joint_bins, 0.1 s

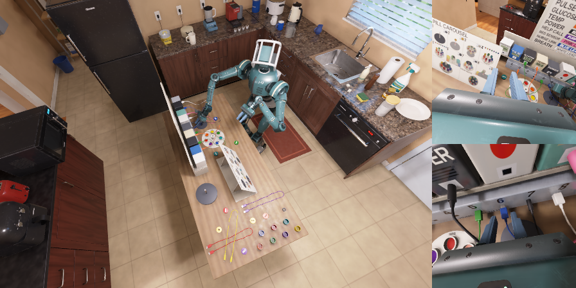R joints 91 19 -116 63 57 -53 82, 705 -188 75, 64 -20 -74, -29 -96 1, 30. L joints 60 42 -30 129 33 -98 46, 520 221 355, 90 0 -43, -1 -100 0, 27. Torso joints 387. Base. Camera 1184 902 1508, -28 -46 -84, -78 62 -8

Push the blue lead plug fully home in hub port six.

125 126 128 122 129 130 126 69 128 128 128 128 128 128 128 62 128 128 128 128
